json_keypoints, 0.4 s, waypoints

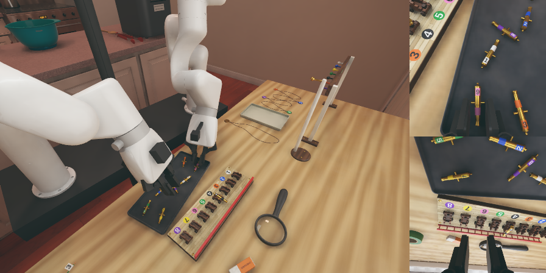R 426 -113 124, 44 17 -88, -37 93 0, 20. L 351 63 34, 29 -53 -80, -88 -47 0, 18. Camera 706 -270 545, -53 55 -65, 71 70 1
{"right": {"points": [373.7, -133.5, 229.7, 433.7, -131.5, 123.9, 418.7, -94.3, 123.7]}, "left": {"points": [316.4, 126.4, 130.0, 334.2, 54.0, 34.1, 367.4, 71.9, 34.2]}}

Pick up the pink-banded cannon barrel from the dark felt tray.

{"right": {"points": [373.6, -133.6, 229.7, 433.6, -131.6, 123.9, 418.6, -94.3, 123.7]}, "left": {"points": [316.8, 126.5, 127.9, 338.5, 56.1, 32.1, 363.9, 69.7, 32.1]}}
